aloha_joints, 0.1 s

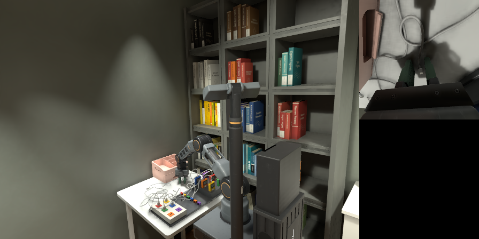R joints 12 51 77 0 52 41, 600 -118 14, 0 1 -100, -80 -60 0, 26. Torso joints 400. Base. Camera -495 832 762, 74 -65 -18, -67 -74 -6
[0.217, 0.894, 1.345, 0.006, 0.906, 0.710, 0.27, 0.400, 0.000, 0.000, 0.000]

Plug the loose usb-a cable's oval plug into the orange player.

[0.216, 0.900, 1.344, 0.006, 0.901, 0.712, 0.27, 0.400, 0.000, 0.000, 0.000]
